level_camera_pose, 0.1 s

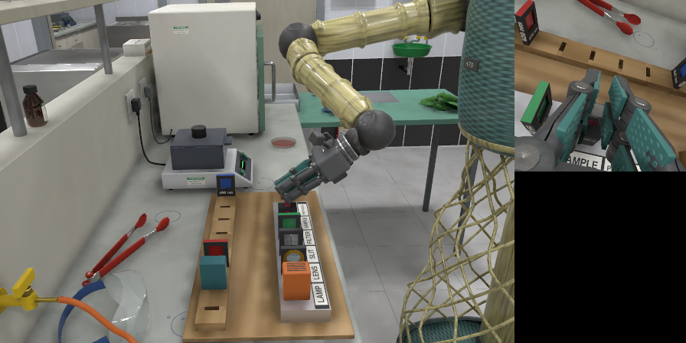R 56 452 906, -81 58 -1, 0 1 100, 13. Camera 580, -1 41 91, 100 3 0
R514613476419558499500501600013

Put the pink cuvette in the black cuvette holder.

R514614476419559499500501600010
